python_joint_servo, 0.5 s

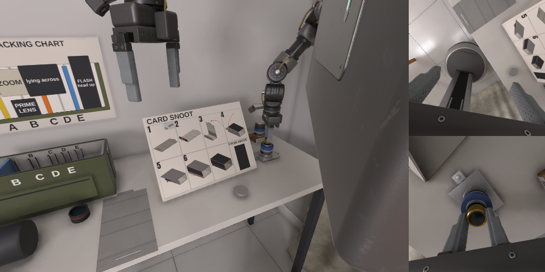R joints 38 91 -92 106 -37 -12 78, 217 -592 100, 0 0 -100, 36 -93 0, 28. L joints 133 -10 -116 110 -43 29 -147, 384 -50 425, 0 0 -100, 0 -100 0, 110. Torso joints 906. Base. Camera 160 239 492, 37 -82 -43, -91 -40 -3
right.servo_j([0.665, 1.592, -1.610, 1.855, -0.643, -0.210, 1.362])
right.gripper.move(0.028)
left.servo_j([2.330, -0.183, -2.028, 1.920, -0.752, 0.511, -2.569])
left.gripper.move(0.110)
torso.move(0.906)
base.move(0.000, 0.000, 0.000)

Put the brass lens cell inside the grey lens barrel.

right.servo_j([0.654, 1.578, -1.617, 1.842, -0.626, -0.214, 1.358])
right.gripper.move(0.000)
